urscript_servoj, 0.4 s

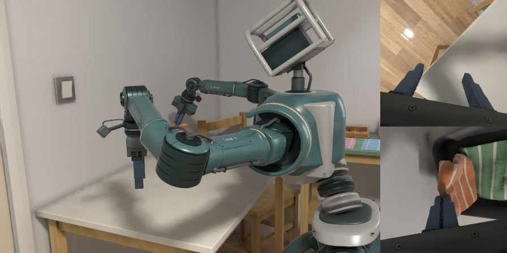R joints 103 45 -100 50 -85 68 -85, 672 -435 929, 47 0 -88, -88 1 -47, 3. L joints 105 77 -84 118 -77 107 -107, 359 346 933, 0 1 -100, 50 -86 -1, 70. Torso joints 253. Base. Camera -169 1098 1237, 44 -88 -19, -90 -44 -4
servoj([1.8061, 0.7918, -1.7413, 0.8708, -1.4834, 1.1915, -1.4815]) # right
rq_move(247) # right
servoj([1.8335, 1.3388, -1.4737, 2.0580, -1.3512, 1.8597, -1.8631]) # left
rq_move(94) # left
set_torso([0.253])
set_base([0.000, 0.000, 0.0000])

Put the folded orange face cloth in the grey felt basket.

servoj([1.7888, 0.8523, -1.7569, 0.9775, -1.4902, 1.2134, -1.4342]) # right
rq_move(255) # right
